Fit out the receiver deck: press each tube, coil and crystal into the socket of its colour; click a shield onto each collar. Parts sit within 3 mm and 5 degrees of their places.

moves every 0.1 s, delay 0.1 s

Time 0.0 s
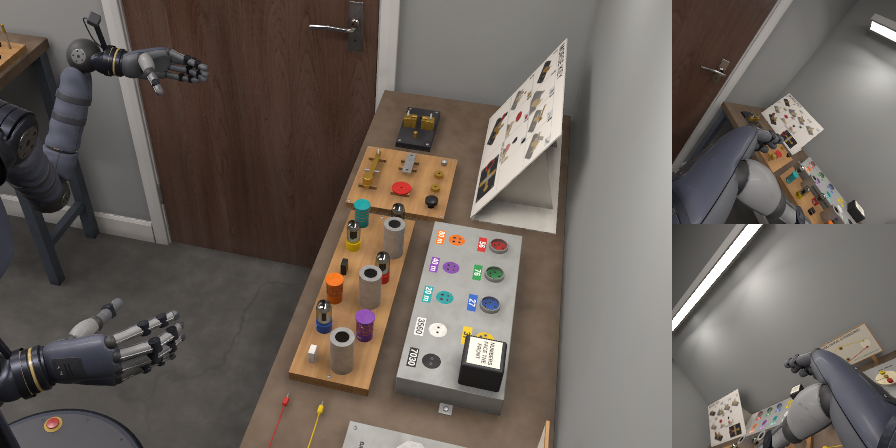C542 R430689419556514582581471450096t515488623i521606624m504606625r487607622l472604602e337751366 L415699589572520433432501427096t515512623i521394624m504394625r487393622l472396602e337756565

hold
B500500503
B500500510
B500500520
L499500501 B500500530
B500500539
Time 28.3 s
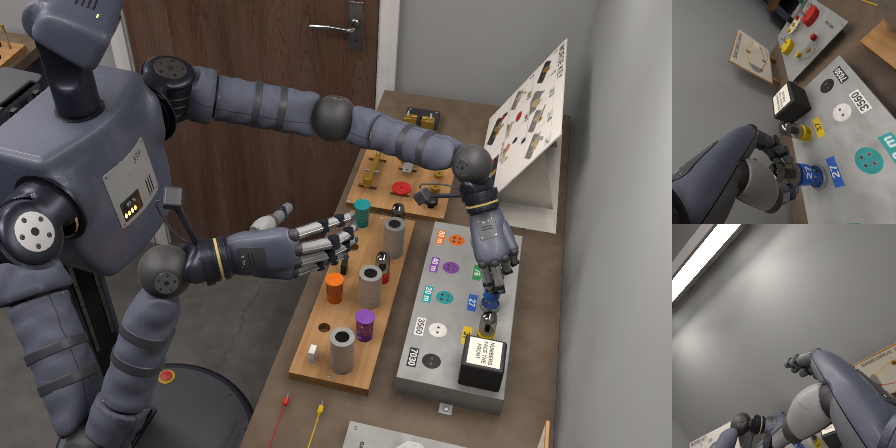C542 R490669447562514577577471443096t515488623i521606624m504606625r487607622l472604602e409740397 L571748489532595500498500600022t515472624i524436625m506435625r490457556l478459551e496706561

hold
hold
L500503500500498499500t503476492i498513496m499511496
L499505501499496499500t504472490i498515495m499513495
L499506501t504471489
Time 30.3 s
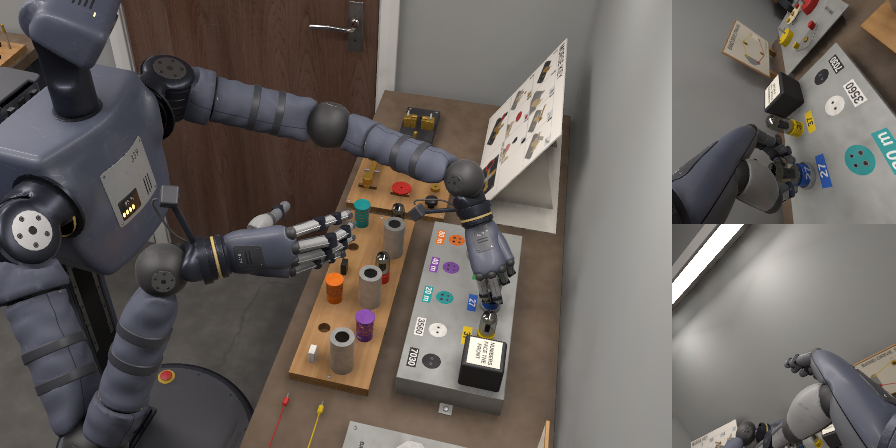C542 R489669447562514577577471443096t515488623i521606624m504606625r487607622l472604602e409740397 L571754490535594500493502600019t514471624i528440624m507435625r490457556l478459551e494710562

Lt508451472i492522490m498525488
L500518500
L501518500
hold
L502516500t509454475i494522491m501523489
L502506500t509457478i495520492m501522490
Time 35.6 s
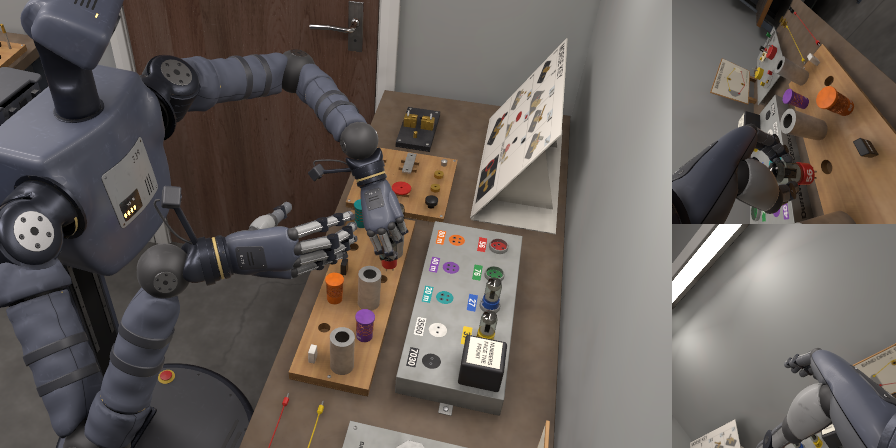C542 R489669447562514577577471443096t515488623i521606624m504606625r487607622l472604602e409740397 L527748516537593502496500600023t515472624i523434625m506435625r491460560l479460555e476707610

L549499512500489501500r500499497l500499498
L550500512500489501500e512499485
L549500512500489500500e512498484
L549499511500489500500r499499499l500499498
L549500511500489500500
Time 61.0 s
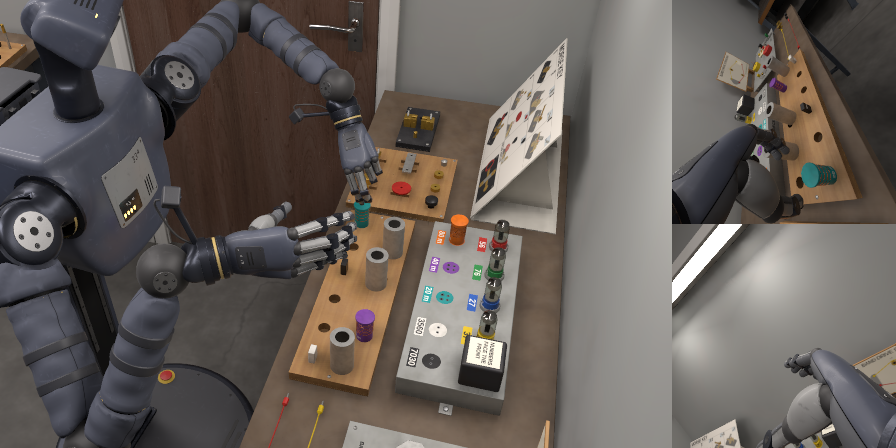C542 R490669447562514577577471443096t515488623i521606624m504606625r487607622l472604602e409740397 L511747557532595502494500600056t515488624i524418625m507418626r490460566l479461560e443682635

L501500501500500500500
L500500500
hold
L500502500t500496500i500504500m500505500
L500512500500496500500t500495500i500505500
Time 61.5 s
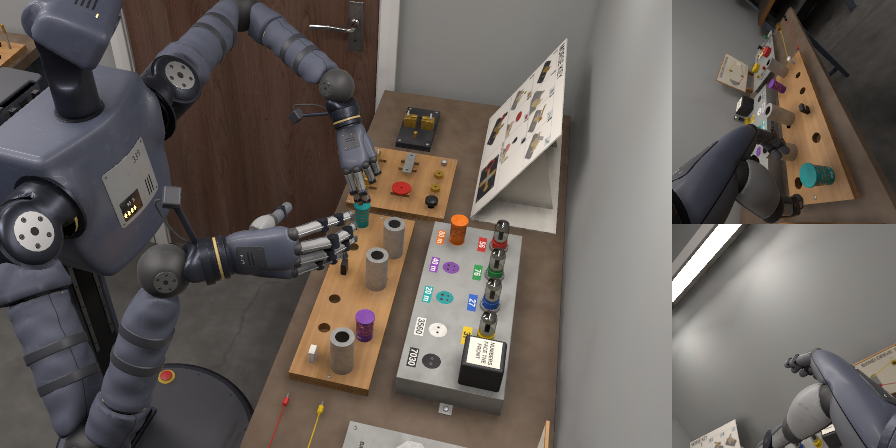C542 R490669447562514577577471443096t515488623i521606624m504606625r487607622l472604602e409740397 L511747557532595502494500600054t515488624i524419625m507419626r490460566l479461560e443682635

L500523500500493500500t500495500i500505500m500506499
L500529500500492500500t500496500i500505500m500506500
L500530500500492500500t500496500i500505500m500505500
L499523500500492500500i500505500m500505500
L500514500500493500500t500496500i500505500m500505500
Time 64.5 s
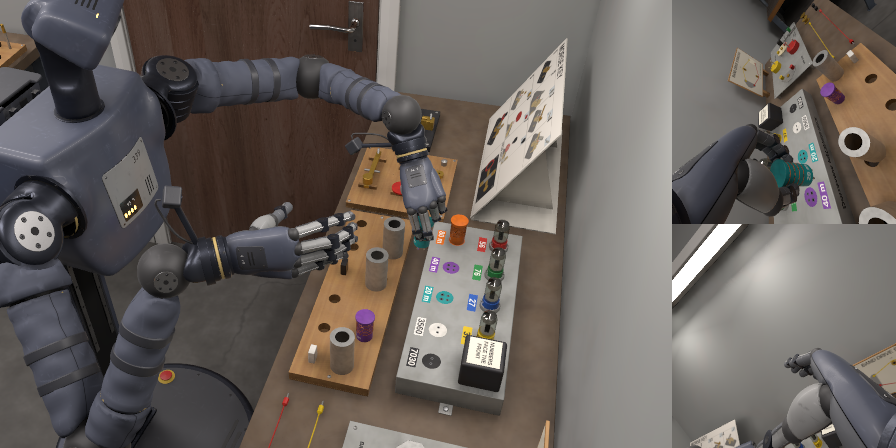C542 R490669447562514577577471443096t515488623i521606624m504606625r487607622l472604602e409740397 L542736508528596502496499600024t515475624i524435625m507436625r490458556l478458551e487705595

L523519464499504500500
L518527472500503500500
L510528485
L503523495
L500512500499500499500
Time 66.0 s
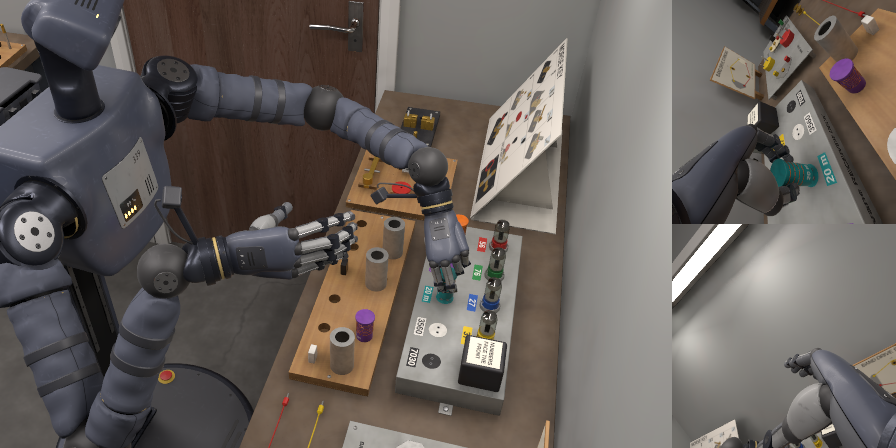C542 R490669447562514577577471443096t515488623i521606624m504606625r487607622l472604602e409740397 L550753495531595499503500600023t516474624i524435625m505437625r490457556l478458551e490712581

hold
hold
hold
L500503500t504458480i496522491m500520490
L500506500t507446467i495529486m499528484
L499508500t508446466i495530486
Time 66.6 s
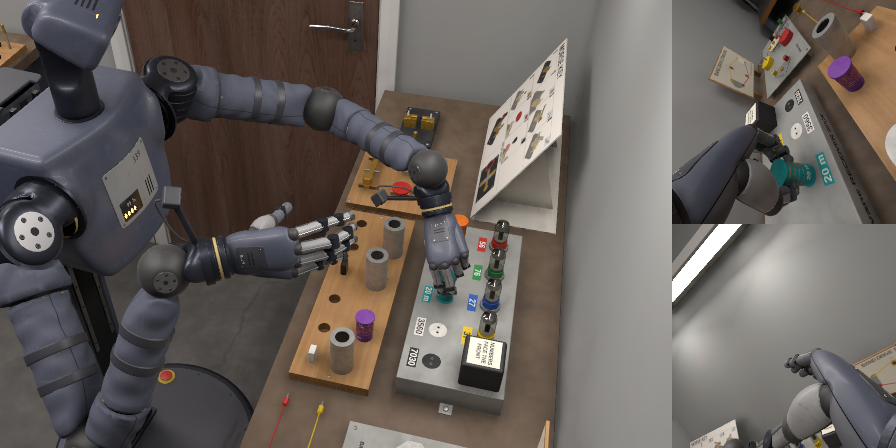C542 R490669447562514577577471443096t515488623i521606624m504606625r487607622l472604602e409740397 L550755495530595499503500600023t515473624i524436625m506437625r490457556l478458551e490713581

L500509500t508445465i495532485m498530483
L500514500
L499519500
L500523500
L500526500
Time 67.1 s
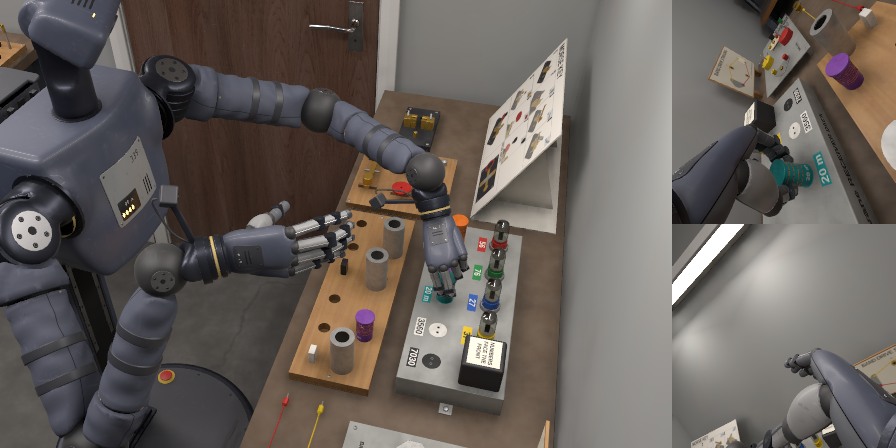C542 R489669447562514577577471443096t515488623i521606624m504606625r487607622l472604602e409740397 L550756495532595498502502600022t514474624i524437625m506438625r490457556l478458551e490714581

L500526501
hold
hold
L501510502t510444467i496526488m499526486
L500497502t509449473i497523490m499522488r500500499
L500495502t507453478i497521492m499521490
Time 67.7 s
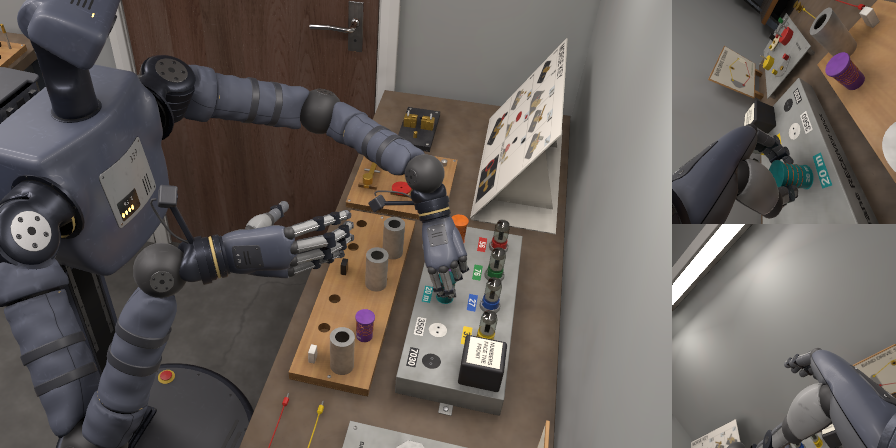C542 R489669447562514577577471443096t515488623i521606624m504606625r487607622l472604602e409740397 L550756494531595498502501600022t514476624i524438624m505439624r490457556l478458551e490714581

L500495502t506456480i498520492m500519490
Lt505458482i498519492m498518491
Lt502460484i495518493
Lt501469490i496513496m497514494
L500497500t503490498i500505499m504505498
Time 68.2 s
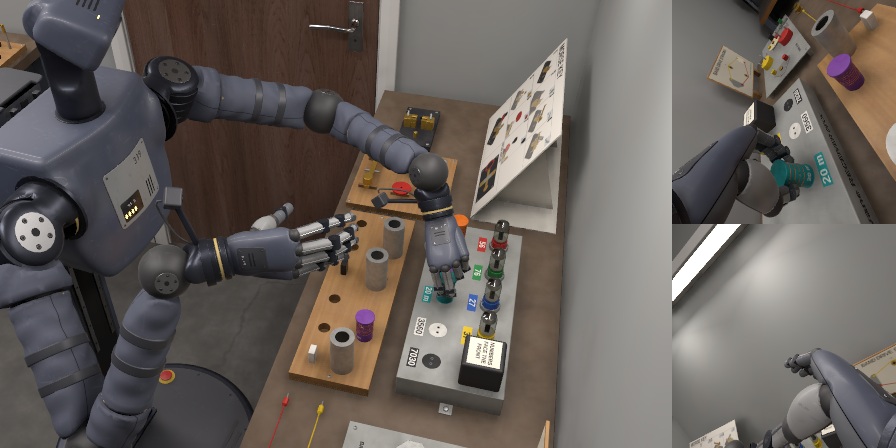C542 R490669447562514577577471443096t515488623i521606624m504606625r487607622l472604602e409740397 L550755495530595499503501600022t514475624i524437625m503439625r490457556l478458551e490713581

L500498500t503502500i501500500m507499500
Lt502503500i502499500m503498500
Lt501503499i502498499m502497499
L499499501t501504499i501497499m501497499
L500497501t499507499i499489500m500489499r500502504l500501504
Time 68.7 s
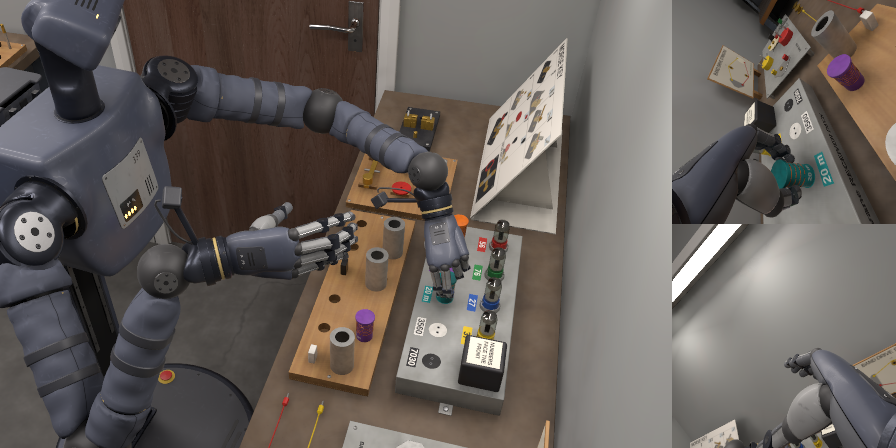C542 R490669447562514577577471443096t515488623i521606624m504606625r487607622l472604602e409740397 L550755495531595499503500600030t517479624i527435625m511434625r490457556l478458551e490713581

L499488500t499511500i498484500m497481499r500501504l500501503
L496479498500499500500t498508500m497485500r500502507l501502506
L484477493500494499500t499504500i498493500m497493500l500501503
L471481487500489499500m498500501r500500504l500500503
L460489482501486499500t500499501r500500502l500500502
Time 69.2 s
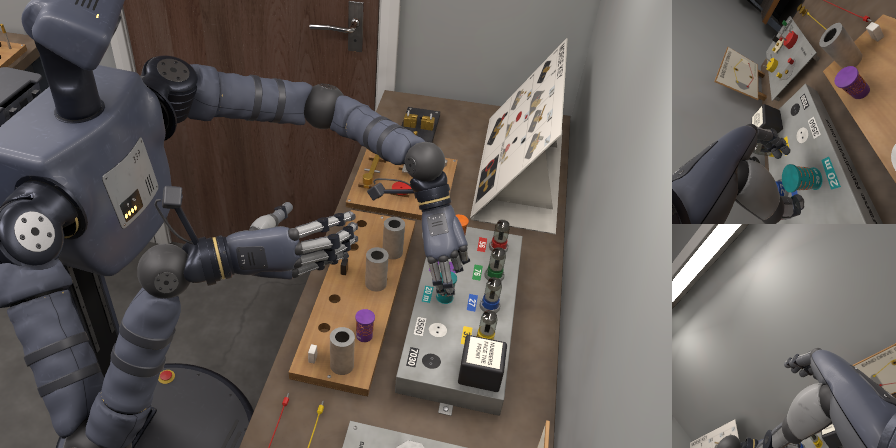C542 R490669447562514577577471443096t515488623i521606624m504606625r487607622l472604602e409740397 L546747493531595501497500600057t515489624i524418625m508416625r490460563l478460557e490710583

L455497479501484498500r500500502l501501502
L454501478500483498500m499501500l501500501
L454501478500482499500r500500502l501500501e503506483
L457501479500483499500l500500501
L460502481500485499500
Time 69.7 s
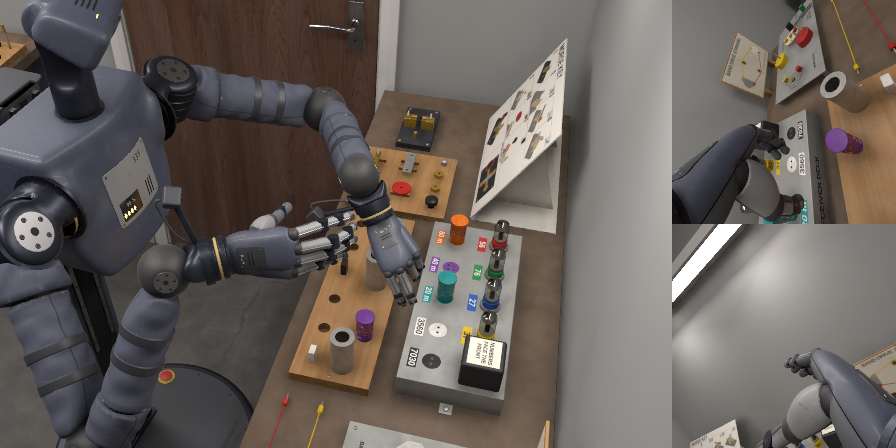C542 R490669447562514577577471443096t515488623i521606624m504606625r487607622l472604602e409740397 L522745482532594512467500594056t515488625i524418625m506418625r490460566l479461559e491713577

L469505486500488499500
L481505491501492499500
L491504496
hold
hold
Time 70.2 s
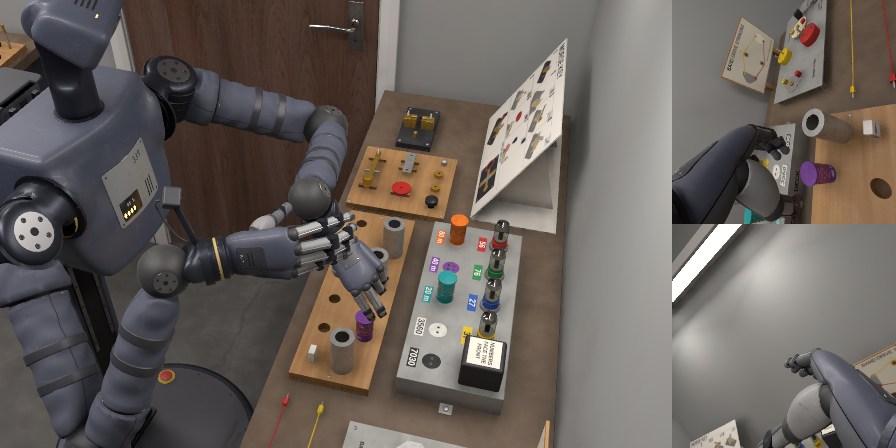C542 R490669447562514577577471443096t515488623i521606624m504606625r487607622l472604602e409740397 L510747477532593517453500588056t515488625i524418625m506418625r490460566l479461560e491716569

hold
L500512500t500497499i500504500m500504500
L500524500t500496499i500505500m500505500
L500531500t499495500i500505500m500505500
L500530500499501500500t499496500i500505500m500505500
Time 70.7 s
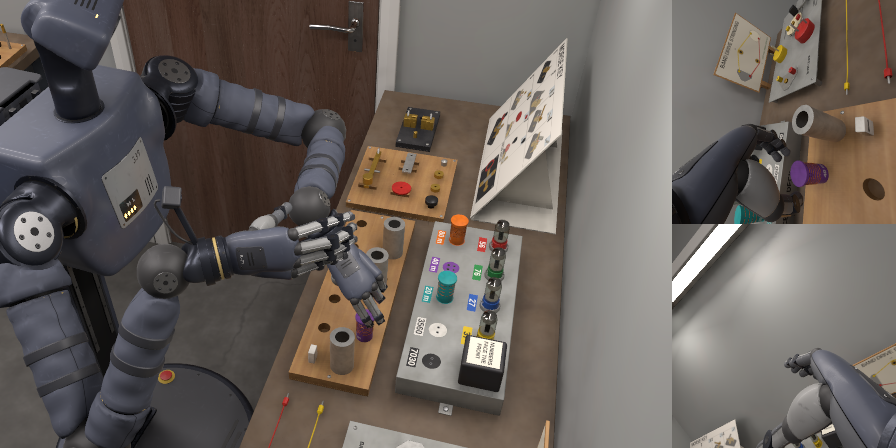C542 R490669447562514577577471443096t515488623i521606624m504606625r487607622l472604602e409740397 L510755477532593517453500588047t515485624i524423625m506422625r490460566l479461560e490720570

L499523500t500496500i500505500m500505500
L500514501t500496500i500505500m500505500
L500506500t500496500i500505500m500505500
L500502500t500496500i500504500m500505500
Lt500496500i500504500m500505500
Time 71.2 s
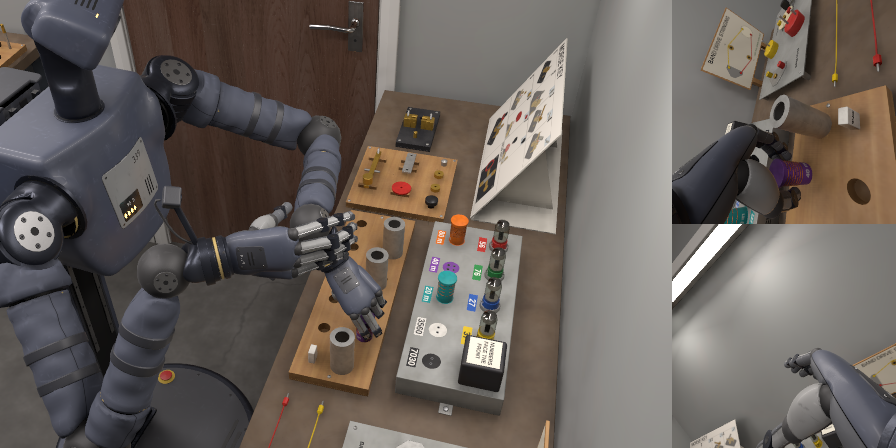C542 R490669447562514577577471443096t515488623i521606624m504606625r487607622l472604602e409740397 L510762477532593516454500589034t515479624i524430625m506430625r490460566l479461560e488724571

Lt500496500i500505500m500505500
Lt500496500m500505500
Lt500496500i500505500m500505500
Lt500496499i500501499m500502499
Lt501488497i499504498m500504497r500500497l500500498
L500498500t502481495i498507498m500507497l501500497
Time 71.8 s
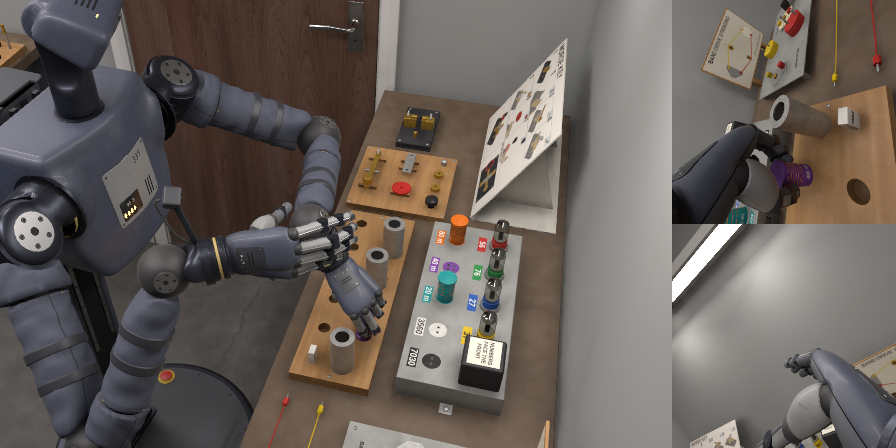C542 R490669447562514577577471443096t515488623i521606624m504606625r487607622l472604602e409740397 L510762477532593516454500589027t515476624i524434625m506435626r490460566l479461560e488724571

L500489500t501480495i498509498m500509497r500500497
L501477501t501481495i499510498m500510497r500500497l501499497e506487499
L505467505500502501500i499511497e508481504
L512462511500505501500m500510496r500500497l500500498e508477512
L523471520500509501500r500500497l500500498e503479525
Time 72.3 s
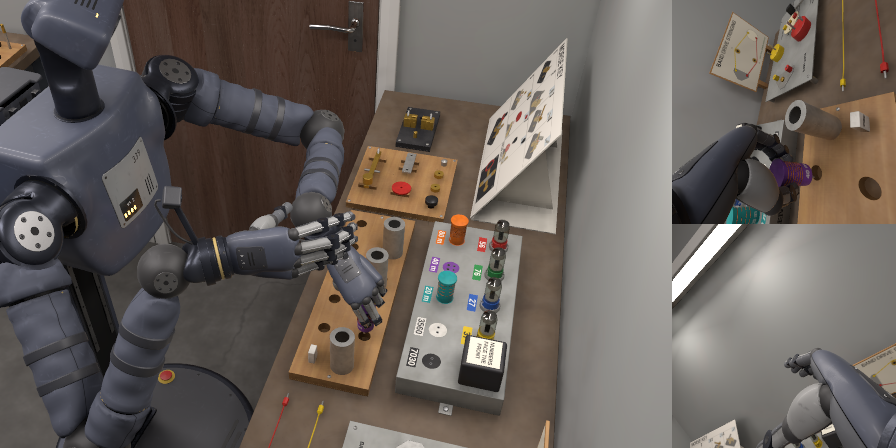C542 R490669447562514577577471443096t515488623i521606624m504606625r487607622l472604602e409740397 L512752478532594516456500590024t515474624i524435625m506435625r490460561l479460555e491717573

L533484529500512501500e497482535
L537494533500514501500i498510497r500499497l500499498e493486539
L538498534499515501500e492487534
L538500534499514501500
L539499533500514501500r499499498l500499499
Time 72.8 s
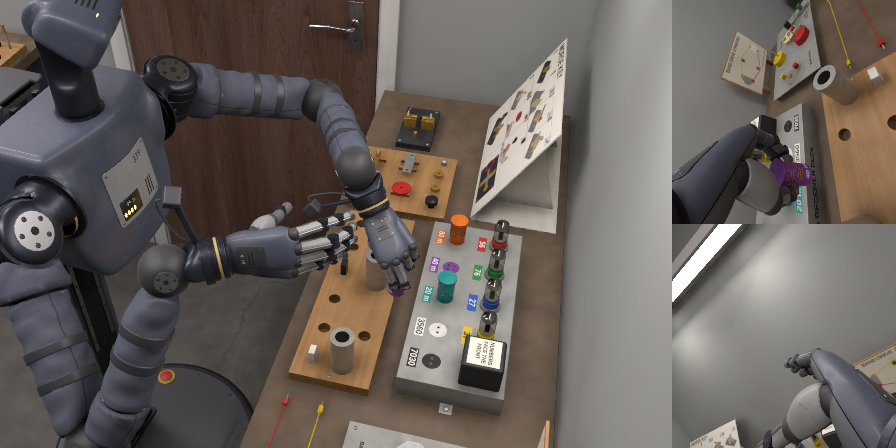C542 R490669447562514577577471443096t515488623i521606624m504606625r487607622l472604602e409740397 L530746494533594507478500598025t515474624i523435625m506435625r491459558l479459552e487709591

L538500533500515501500
L538501533499515501500
L536503533499514501500
L532505529500513500500
L523508520500510500500
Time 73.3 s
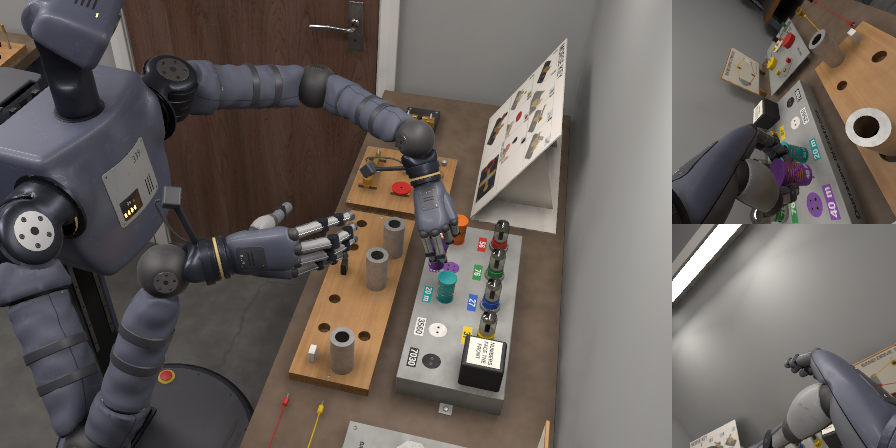C542 R490669447562514577577471443096t515488623i521606624m504606625r487607622l472604602e409740397 L550746512531595498504501600025t515474624i523435625m506435625r490458556l478458552e486707594

L514510511500506500500
L506507505
hold
hold
L499500500501500500500
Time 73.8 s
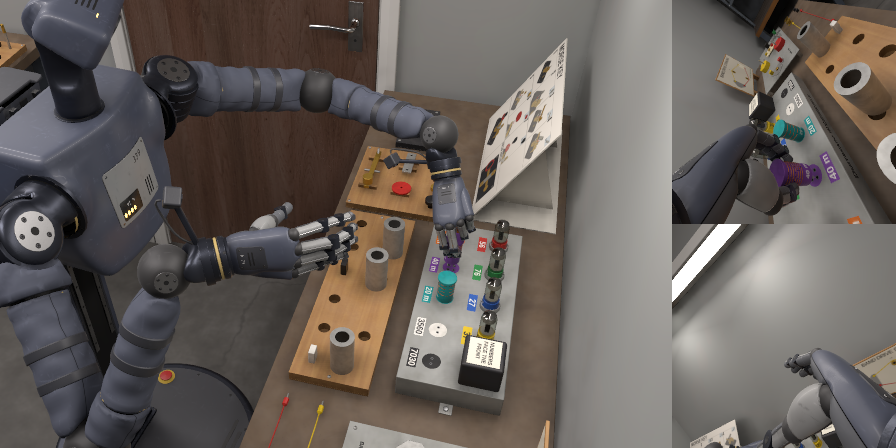C542 R490669447562514577577471443096t515488623i521606624m504606625r487607622l472604602e409740397 L555749516531595495512501599025t515474624i523435625m506435625r490458556l478458551e487708593

L500500500
hold
Lt502478493i499511497m499512495r500499500l500500499
L500502499500501499500t502474491i499513496m499513494
L500505499500502498500t502473491m499514494
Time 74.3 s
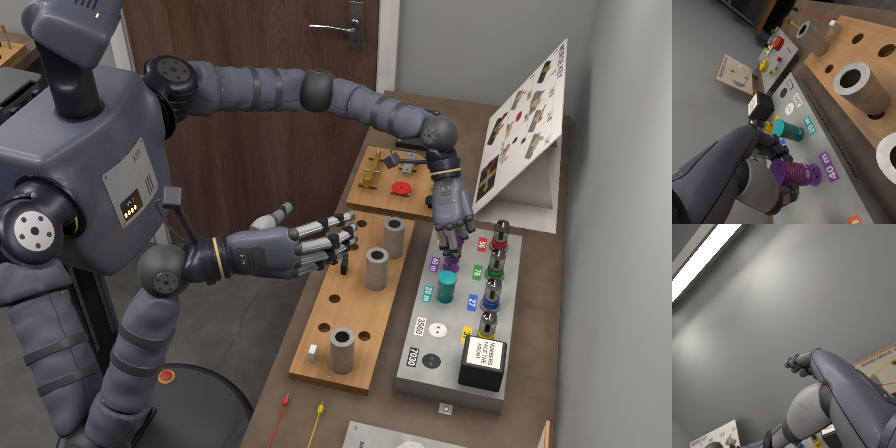C542 R490669447562514577577471443096t515488623i521606624m504606625r487607622l472604602e409740397 L555750516531595496512500599024t515474624i524435625m506435625r490458556l478458551e487708593

L500506499
L500506500i497513496
L500506500
L500506500
L500505500
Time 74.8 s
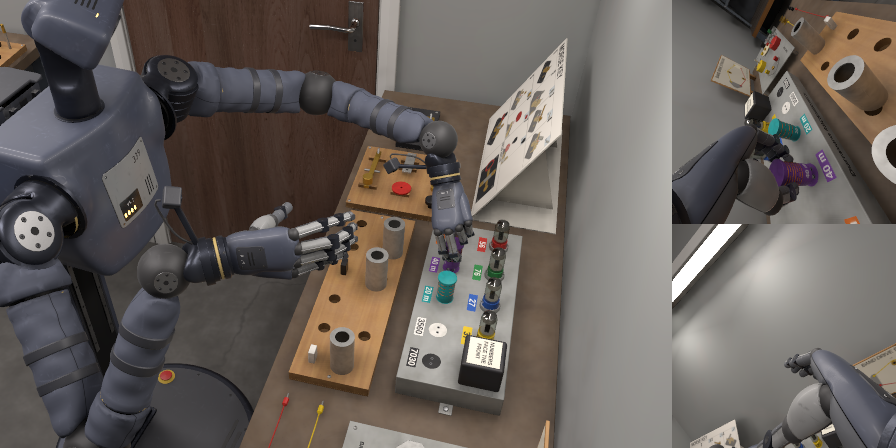C542 R490669447562514577577471443096t515488623i521606624m504606625r487607622l472604602e409740397 L555753516533594495514500599024t515474624i524435625m505435625r490457556l478458551e486710592

L500502500
hold
hold
L500503500t505459481i497521492m500521490l501500501
L500506500t508447467i496529487m499528484
L500508500t508446466i496529486
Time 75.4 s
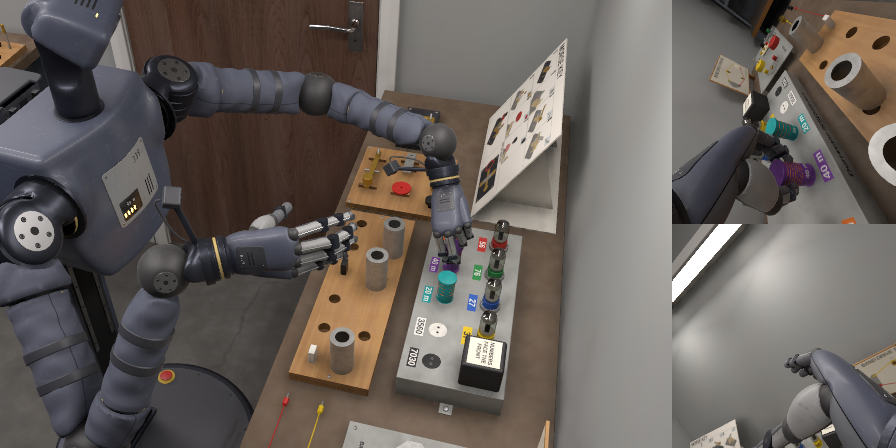C542 R490669447562514577577471443096t515488623i521606624m504606625r487607622l472604602e409740397 L555755516533594495514500599023t515473624i524435625m506435625r490457556l478459551e486711592

L500509500t508445465i495531486m498531483
L500514500
L500520500t509446465
L501524500
L501526500
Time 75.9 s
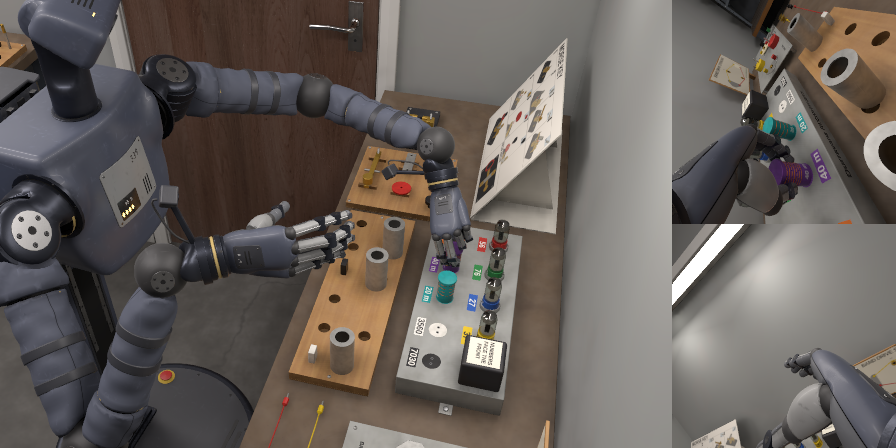C542 R488669447562514577577471443096t515488623i521606624m504606625r487607622l472604602e409740397 L555756516534594494513501599022t513473624i525438625m506436625r490457556l478458551e486712592

L501527501
hold
hold
hold
L502510501t510447471i495523490m499525487l500500499e502497499
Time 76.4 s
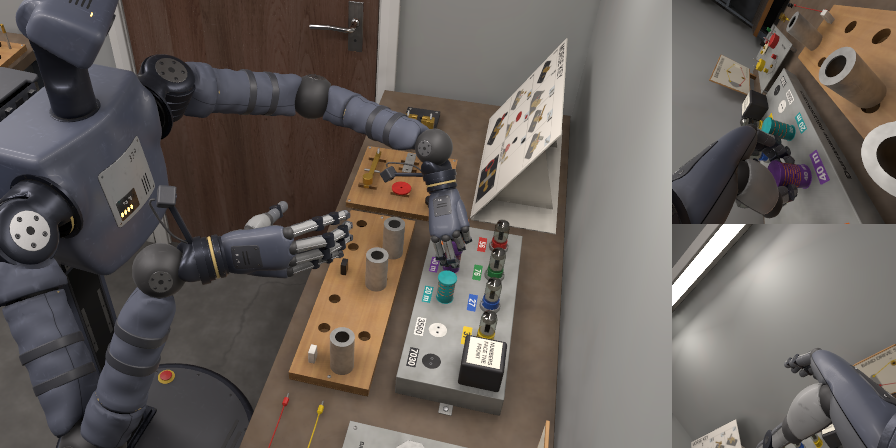C542 R488669447562514577577471443096t515488623i521606624m504606625r487607622l472604602e409740397 L555756515535594494513502599022t513475624i525439624m506437624r490457556l478458551e486712592

L502496501t508452476i495520491m499522489
L503494501t508455479i497520492m500521490
Lt506458481i501520492m498520491
Lt503459483i498519493m495519492
L499496501t502460484i498518493m495518491
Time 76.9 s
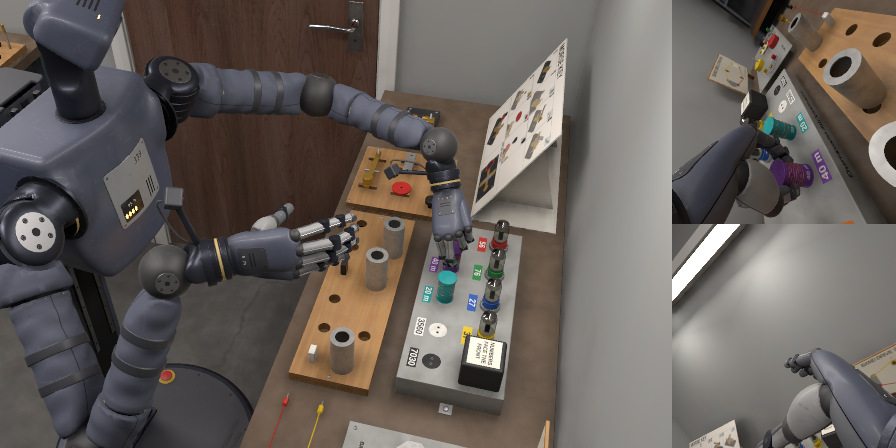C542 R490669447562514577577471443096t515488623i521606624m504606625r487607622l472604602e409740397 L555756515532595495514500599024t515475624i523437625m507437625r490457556l478459551e486710592

Lt502470490i499514495m498514494
L500497500t501490498i499505499m499505498
L500499501t500501500i499499500m501500500
Lt500502500i499498500m501498500
L500499501t500503499i499498499m501497499
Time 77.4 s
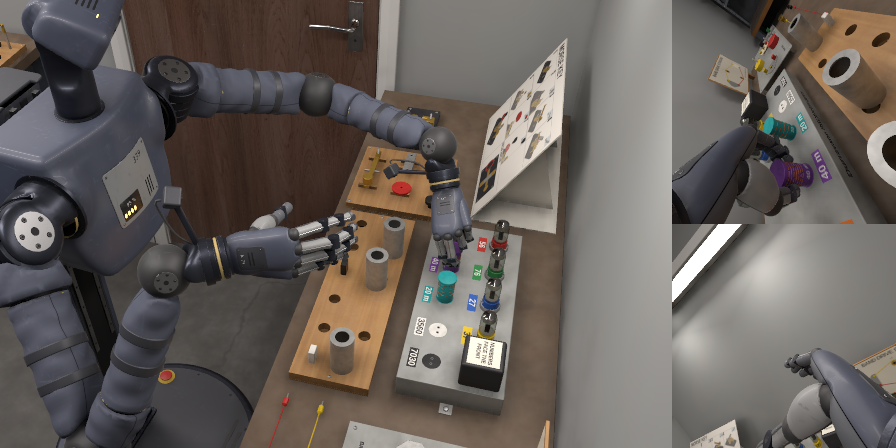C542 R490669447562514577577471443096t515488623i521606624m504606625r487607622l472604602e409740397 L556755515533594495514500599028t516477625i524434626m508434626r490457556l478459551e486710592

L499499500t500504499i499497499m500497499
L499497500t500509499i500488499m499488499r500501502l500501503
L499487500t500511500i500483500m499484500r500502506
L497476500i501488500m499488500r500501504l501502506
L487467501500502500500t500504500l501501503
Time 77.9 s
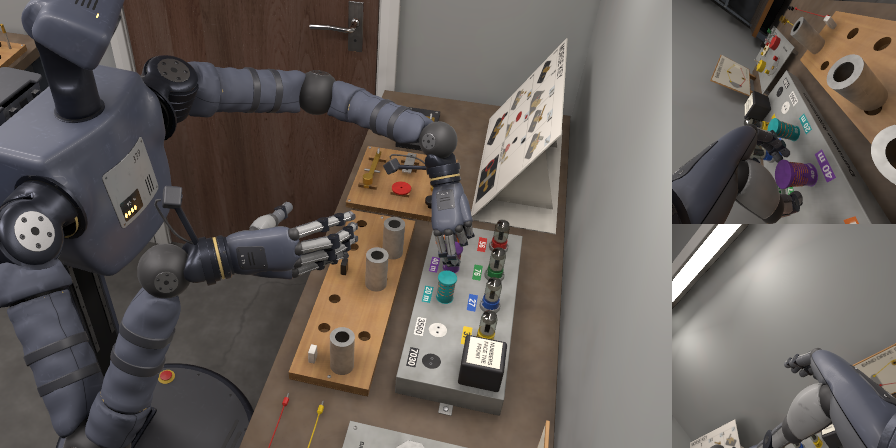C542 R490669447562514577577471443096t515488623i521606624m504606625r487607622l472604602e409740397 L555750516533594495513500599055t515488624i523418625m507419625r490459561l478460554e487708593

L475465503500504500500m499499500r500500502
L463475504500506500500t500499500l500500502
L456490505500507500500r500500502
L462498504500507501500r500500502e487496521
L474500502500505501500r500500502l500500502
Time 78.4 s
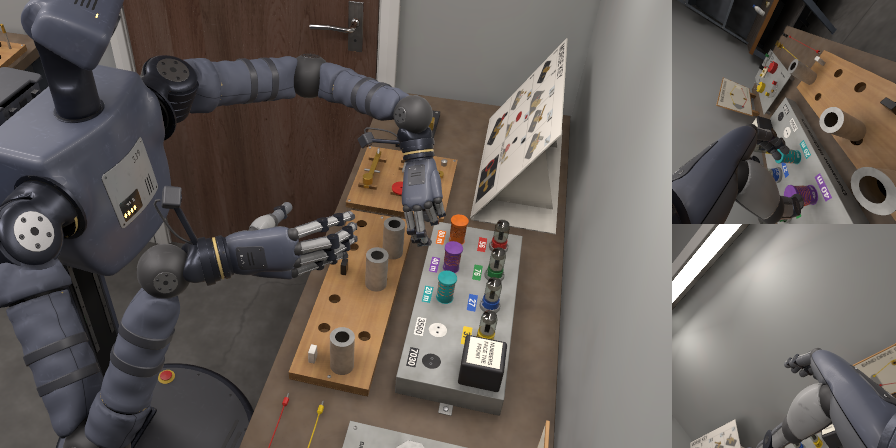C542 R490669447562514577577471443096t515488623i521606624m504606625r487607622l472604602e409740397 L537739517533594492524500597056t515488624i524418625m506418625r490459563l478461558e481704604

L487501500r500500502
hold
Lr500501501l501500501
Lr500501501
Li500500501
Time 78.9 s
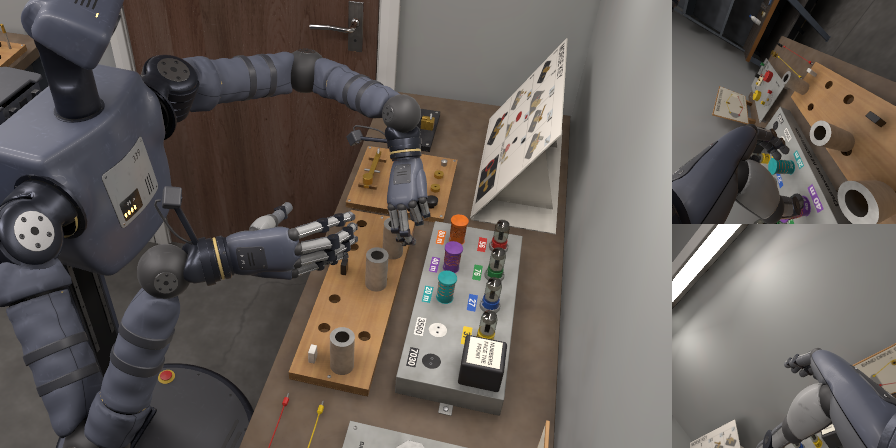C542 R490669447562514577577471443096t515488623i521606624m504606625r487607622l472604602e409740397 L534739517532594491526500597056t515488624i524417625m506418625r490460566l479461560e480704606

Lt500503501i499497501m500505499
Lt500510501i497489501m499518489
Lt500518501i494482500m499532472
Lt500520499i494481498m500532460
Li495489497m502519463
Li497496498
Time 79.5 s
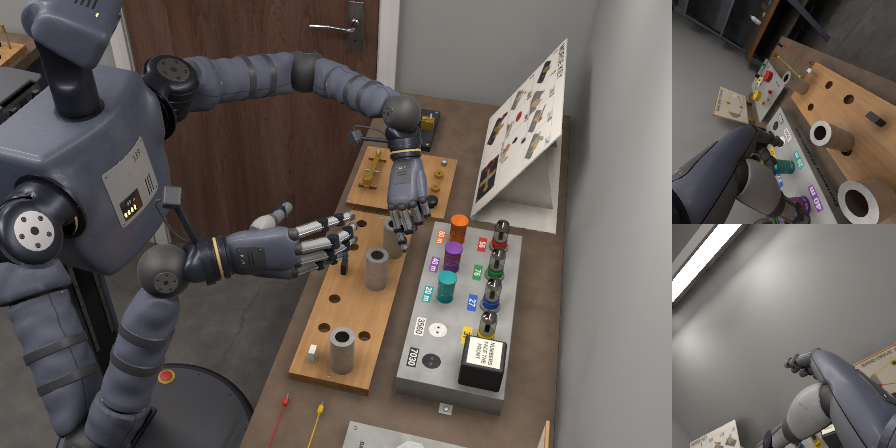C542 R490669447562514577577471443096t515488623i521606624m504606625r487607622l472604602e409740397 L534739517532594491526500597069t515510624i517396624m506456584r490460566l479461560e480704606

Lt500503499m500501491
Lm500500497
hold
L496500501t500489501i500506500
L486500502t500483501i500511500
L475500502t500485501
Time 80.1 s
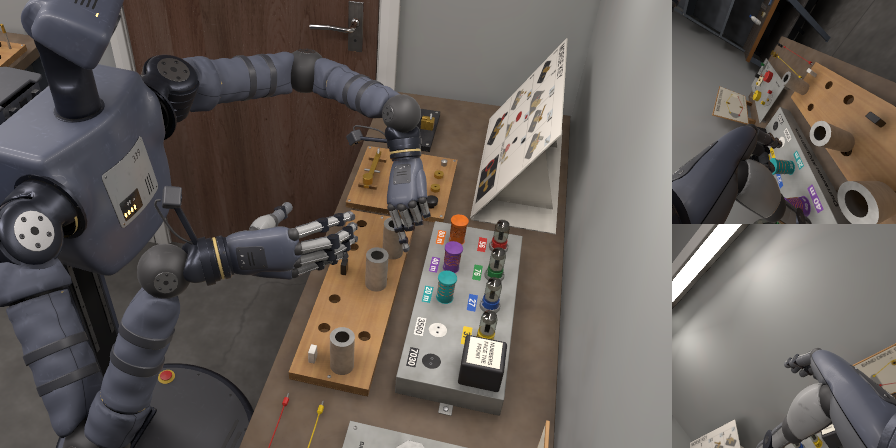C542 R490669447562514577577471443096t515488623i521606624m504606625r487607622l472604602e409740397 L532739518532594491526500597062t515506624i515402626m506457575r490460566l479461560e479704607

L464500503t500487500i500510499
L457501504t499486500i499512500
L454504505t500493500i500508500
L455509504t500492500i500508500m500500499r500500499l500500499
L461517503t500501500i500502500r500500501l500501500
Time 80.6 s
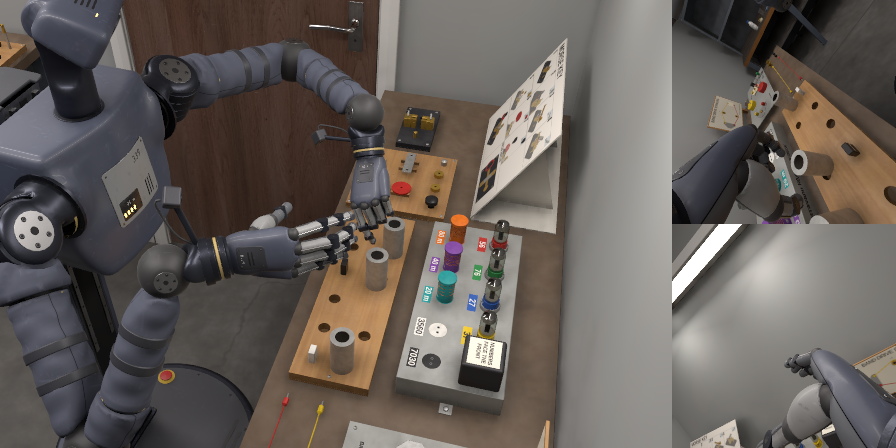C542 R490669447562514577577471443096t515488623i521606624m504606625r487607622l472604602e409740397 L511740519532594492525500597034t515487624i515419625m506457575r490460566l479461560e470701618

L471522502t500498500i500504500r500500501l500501500
L484521502t500496500i500506500r500500501l501500500
L494516501t501482497i502519497m500500498r500500497l500499498
L499509500t500498500i500502500m500500501r500500499l500499500
Li500494500m500500501
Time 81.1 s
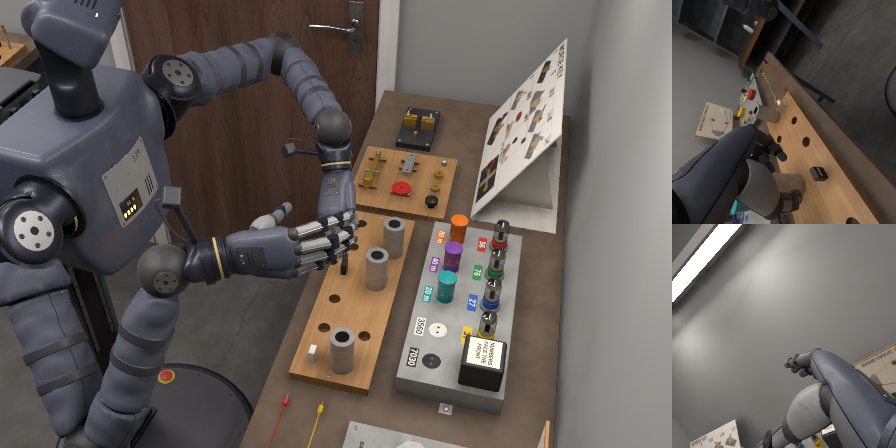C542 R490669447562514577577471443096t515488623i521606624m504606625r487607622l472604602e409740397 L501750520532594492526500597016t516476623i516433624m506457573r490460565l479461559e466702621

Li499490501r500500501l500500501
Lr500500501
L501504500t500494500i499504500
L501516500i500504500
L500527500
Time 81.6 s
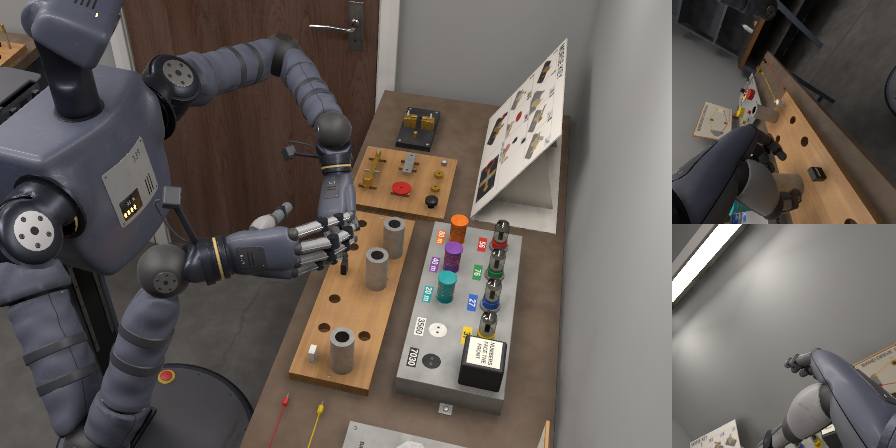C542 R490669447562514577577471443096t515488623i521606624m504606625r487607622l472604602e409740397 L501752520532594491526500597023t515479624i515426625m506457574r490460566l478461559e466703620

L499531499t500496500i500504500e500508498
L499529499t500496500e501507497
L500521500i500503500
L500512500t500496500i500504500
L500505500t500496500
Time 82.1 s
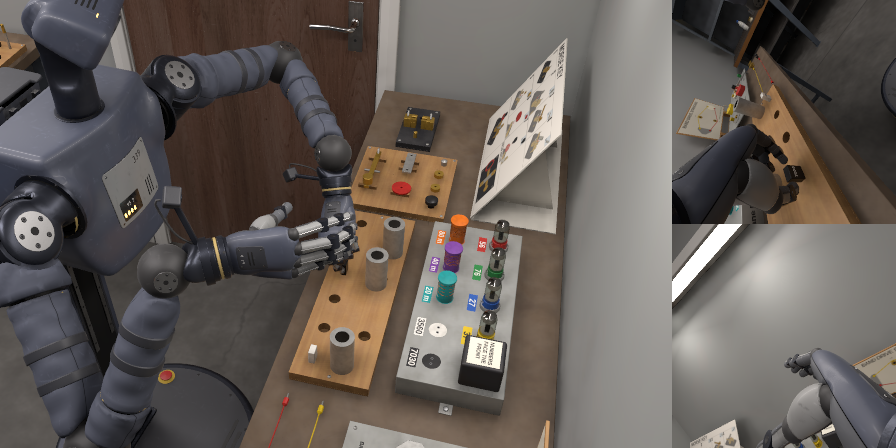C542 R490669447562514577577471443096t515488623i521606624m504606625r487607622l472604602e409740397 L501765520532594491526500597014t515473624i515431625m506457574r490460566l478461559e466707619

Lt500496500i500503500
Lt500496500i500504500
Lt500496500
Lt499500500i500499500
Lt500496499i500504499m500500499r500500499
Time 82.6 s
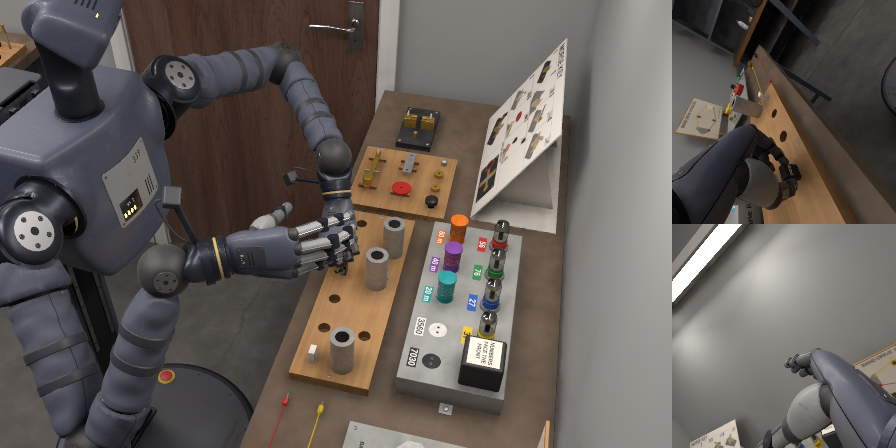C542 R490669447562514577577471443096t515488623i521606624m504606625r487607622l472604602e409740397 L501766520532594491526500597008t515468625i515435625m506457574r490460566l478461559e466707619

L500495500t501491497i501509498m500500497r500500497l501500498
L500484500t502488496i502512497
L500471500t501488496m500500497r500500497l501500497
L500458500t501488496i502512496m500500497r500500497
L503453495m500500497r500500497l500500498
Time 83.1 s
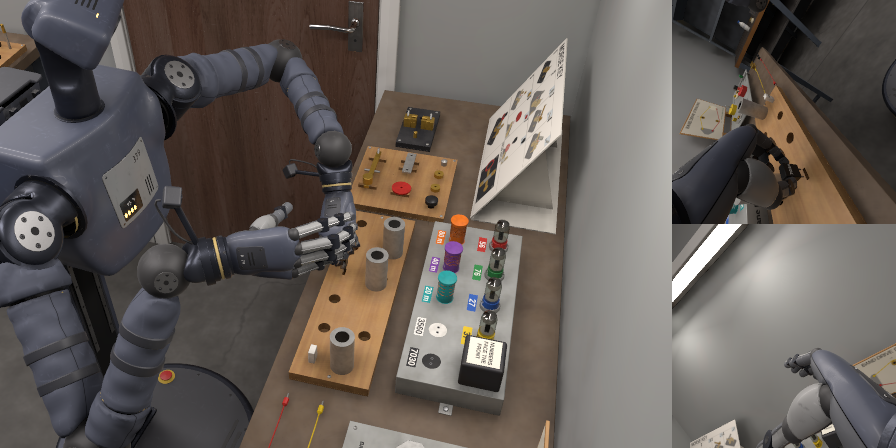C542 R490669447562514577577471443096t515488623i521606624m504606625r487607622l472604602e409740397 L501757520532594491526500597006t515466624i516435625m507457571r490460563l479461557e466703620

L510460482m500500497r500500497l500500498
L518472469i501512497m500500497r500500497l500500498
L525487459
L528497454m500500497r500499498l500499498e534510454
L528500453
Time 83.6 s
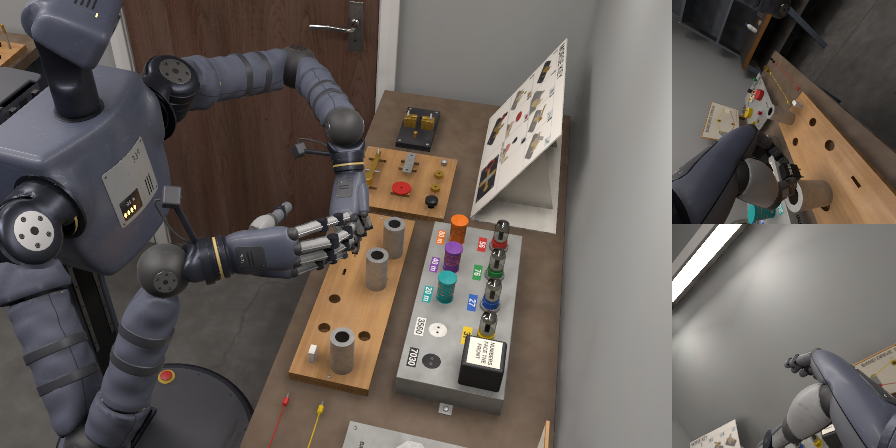C542 R490669447562514577577471443096t515488623i521606624m504606625r487607622l472604602e409740397 L509742506531595491526500597006t515466624i515436625m507456566r490460559l479461554e480707604

L528500454
L528500453m500499498r500499499l500499498
L528500453
L528500454
L528501454r499499499
